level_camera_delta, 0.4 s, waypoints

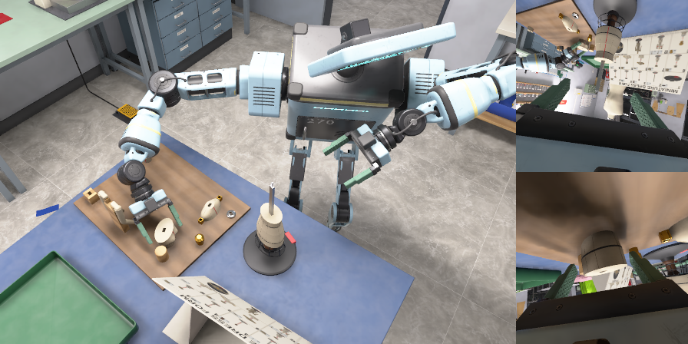R -297 1036 634, 45 67 -59, 79 0 61, 95. L 208 759 660, -83 47 -30, 34 1 -94, 110. Base. Camera 1092, 0 76 65, 100 0 0

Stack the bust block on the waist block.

R500500501500500500463 L500500500500500499500 B500500500
